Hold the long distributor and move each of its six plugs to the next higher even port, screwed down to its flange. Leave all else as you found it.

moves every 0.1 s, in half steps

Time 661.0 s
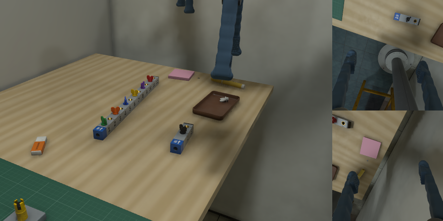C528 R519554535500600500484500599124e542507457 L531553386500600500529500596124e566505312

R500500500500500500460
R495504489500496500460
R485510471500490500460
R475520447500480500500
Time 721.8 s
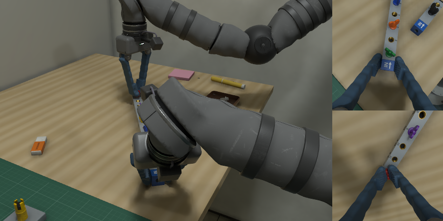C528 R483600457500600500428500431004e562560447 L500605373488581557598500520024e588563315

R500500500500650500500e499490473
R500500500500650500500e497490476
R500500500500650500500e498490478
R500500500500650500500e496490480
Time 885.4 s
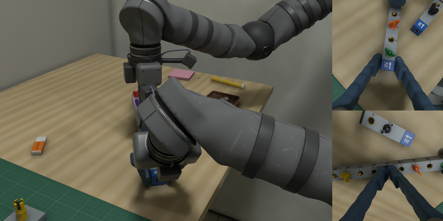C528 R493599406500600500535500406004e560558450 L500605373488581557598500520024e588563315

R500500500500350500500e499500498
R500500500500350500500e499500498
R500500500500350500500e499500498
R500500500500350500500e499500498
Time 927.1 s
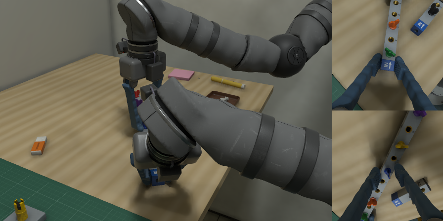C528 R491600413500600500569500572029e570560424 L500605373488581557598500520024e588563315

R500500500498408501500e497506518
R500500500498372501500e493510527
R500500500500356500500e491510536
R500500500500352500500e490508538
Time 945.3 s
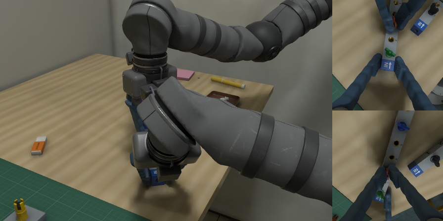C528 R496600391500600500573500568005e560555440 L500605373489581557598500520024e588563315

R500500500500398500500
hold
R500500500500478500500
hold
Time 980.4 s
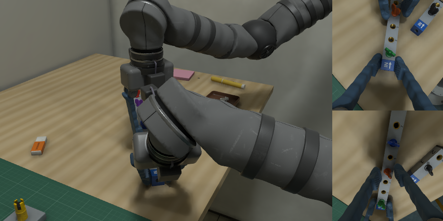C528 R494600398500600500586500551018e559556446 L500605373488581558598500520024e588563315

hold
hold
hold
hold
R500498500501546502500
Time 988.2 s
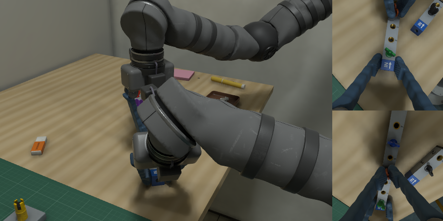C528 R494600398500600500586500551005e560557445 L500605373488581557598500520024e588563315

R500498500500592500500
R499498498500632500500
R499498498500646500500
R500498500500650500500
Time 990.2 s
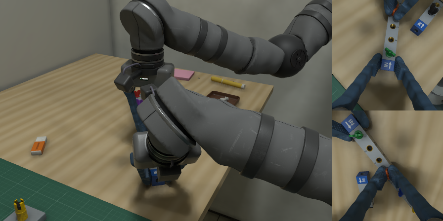C528 R495600398500600500406500535005e570560424 L500605373489581557598500520024e588563315

R500498500500650500500e500498500
R500498500500650500500e497498503
R500498500500650500500e498498501
R500500500500650500500e498498501
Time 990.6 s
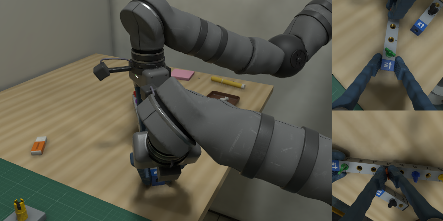C528 R495600398500600500463500593005e570560424 L500605373489581557598500519024e588563315

R500498500500650500500e503496489
R500498500500650500500e500498494
R500498500500642500523e503496489
R500498500500604500500e502498493
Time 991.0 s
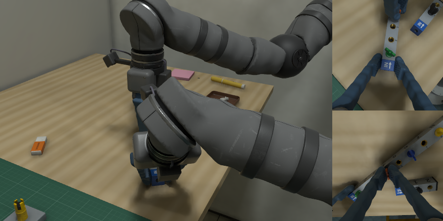C528 R495600398500600500542500591005e570559423 L500605373489581557598500520024e588563315

hold
R499498498500522500500
hold
R500502500
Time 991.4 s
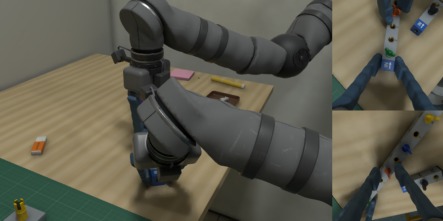C528 R494600398500600500557500582029e571559422 L500605373489581558598500520024e588563315

R500502500500492500500
R500500500500454500500
R500500500500408500500e491506526
R500500500500372500500e484506538
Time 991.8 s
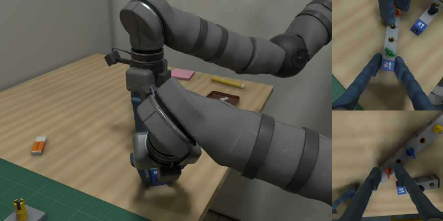C528 R494600398500600500531500595029e570559423 L500605373489581558598500520024e588563315

R500500500500356500500e482506545
R500500500500352500500e480504547
R500500500499350498500e478500548
R501500502499350498500e478498548
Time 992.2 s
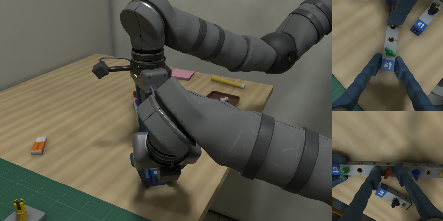C528 R494600398500600501451499587029e567560431 L500605373489581558598500520024e588563315

R501500502499350498500e478496548
R501500502499350498500e478494548
R500500500499350498500e478492546
R500500500499350498500e478488546
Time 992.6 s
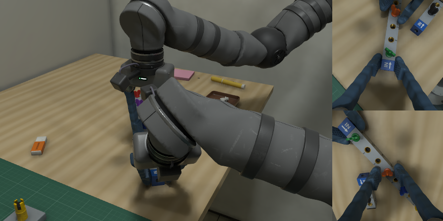C528 R494600398500600501402500522029e563559438 L500605373489581558598500520024e588563315

R500500500498350499500e479488543
R500500500498350499500e485490533
R500500500498358499500e492496517
R500500500498398501500e499500504
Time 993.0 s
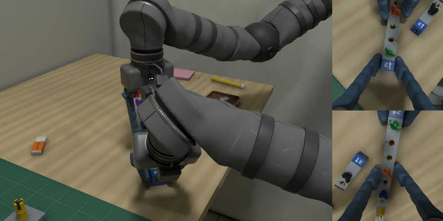C528 R494600398500600500418500443029e561557444 L500605373489581558598500520024e588563315

R500500500500442500500
hold
R500500500500494500471
hold
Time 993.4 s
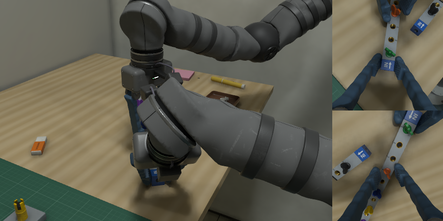C528 R494600398500600500428500431029e561557443 L500605373489581558598500520024e588563315

hold
R500500500
hold
hold
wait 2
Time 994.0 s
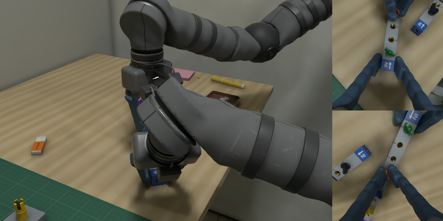C528 R495600398500600500428500431005e561557444 L500605373488581557598500520024e588563315

R500498500500546500500
R500498500500592500500
R500498500500630500500e521512463
R499500498500642500500e521510459
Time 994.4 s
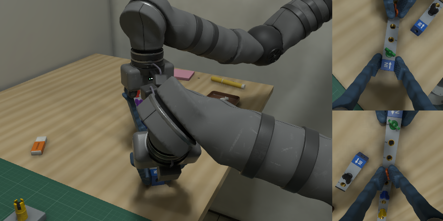C528 R495600398500600500407500463005e563559440 L500605373488581557598500520024e588563315

R500500500500646500500e521508457
R500500500502642499500e521506457
R500498500502620499500e518504462
R500498500502590499500e513502471
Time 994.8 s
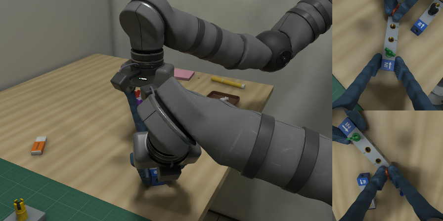C528 R495600398500600500408500539005e566560433 L500605373488581557598500520024e588563315

R500498500500554500500
hold
hold
hold
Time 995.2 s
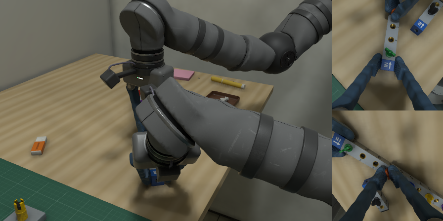C528 R495600398500600500418500558005e567560431 L500605373489581558598500519024e587563315

hold
R500498500500516500500
R500498500500528500500
R500500500500528500500
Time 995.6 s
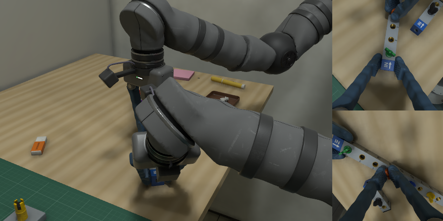C528 R495600398500600500423500563006e567560431 L500605373489581558598500519024e587562315

hold
R498500501500512500500
hold
hold
hold
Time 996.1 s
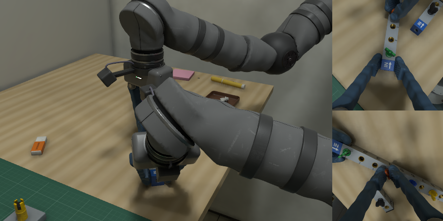C528 R495600398500600500426501567007e567560430 L500605373489581558598500519024e587562315

R498500501501506502523
hold
hold
hold
hold
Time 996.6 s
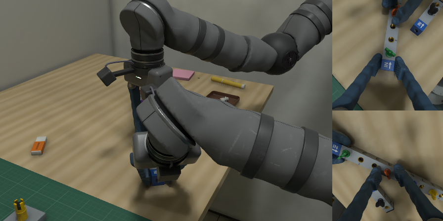C528 R494600398500600500427500568030e568560430 L500605373489581558598500519024e588563315

hold
L500498500500500500522
hold
hold
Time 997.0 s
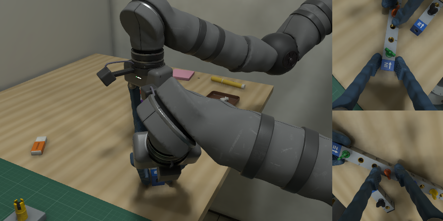C528 R494600398500600500427500569030e568560430 L500605373489581558598500519038e588563315

hold
hold
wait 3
R500500500500468500500 L500480500
R500496500500440500517e488498524 L500458500
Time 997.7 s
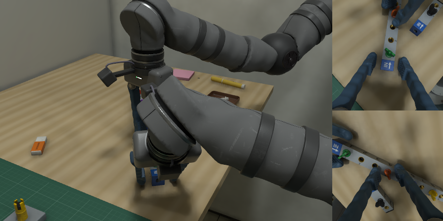C528 R494600398500600500423500563030e568560430 L500604373489581558598500519046e587563315

R500482500496436501500 L499438498494506500500
R499464498491452505500 L499436498487512498483
R500452500483464507500 L501446498480520495500
R499450504477464508500 L502462499474528495500
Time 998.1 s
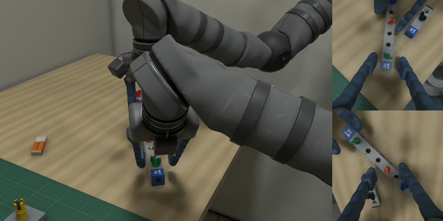C528 R494594398497600495408500538047e566560435 L500594373493585552599500513033e583557313

R497460518471462508500 L502472501468532497500
R494472529469460507500 L501478504466536499500
R491484540469460507500 L500482506465536502500
R490492544468460505500 L499488511465536502500
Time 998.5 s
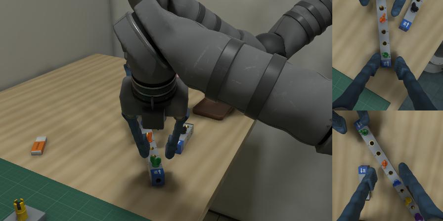C528 R493590402496597477401500517047e566563442 L500591373502593536600500493029e576548318

R490496546468460503500 L496492514464536504500
R491498548467460501500 L496498516464534506500
R493502548468460499500 L496506516465534508500
R495504547468462499500 L498512513465534508500
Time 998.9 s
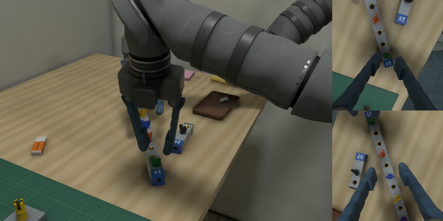C528 R492590410503592460400501494047e565564450 L500591376504598517597500474029e570541326

R496514537474468497500 L496518507467534509500
R498520523481476499500 L497520503470540511500
R499520511487486499500 L499516498480564510500
R501512502494494500500 L500508500490594507500
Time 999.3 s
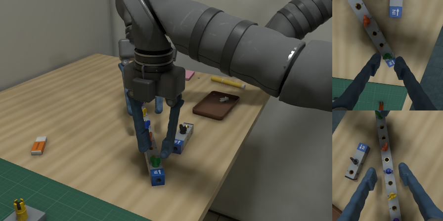C528 R492593414510587451402500481047e564563455 L499593376501600501586500449029e569540332

L500502500497618503500
L500502500499628502500
R500500500 L500500500500632500500
L500500500500634500500
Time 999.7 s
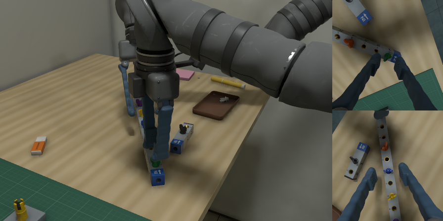C528 R492593414510586451402500481047e564564454 L499594376500600500532500405029e569541333

L500500500500634500500
L500500500500626500500
L500500500500592500500
L500500500
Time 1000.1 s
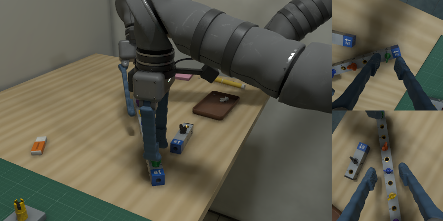C528 R492593414510586451402500481047e564563454 L499594376500600500469500405029e569541333

hold
hold
hold
hold
R500516500 L500514500
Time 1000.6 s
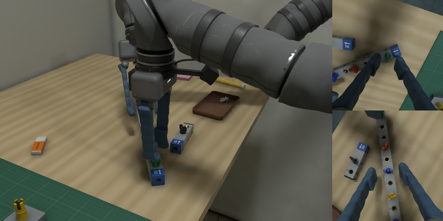C528 R492593414510586451402500481047e564563455 L499594376500600500465500406029e570542333

R500532500e510508478 L500528500
R500550500e514512469 L500538500500502500500
R500558500e516514462 L500536500
R500556500e515512467 L500526500
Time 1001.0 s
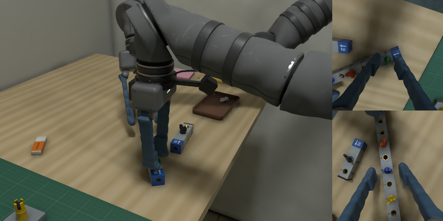C528 R492600414510586450402500481047e565565451 L499599376500600500465500407029e570543334

R502548499e513510471
R502530499e509506481
hold
hold
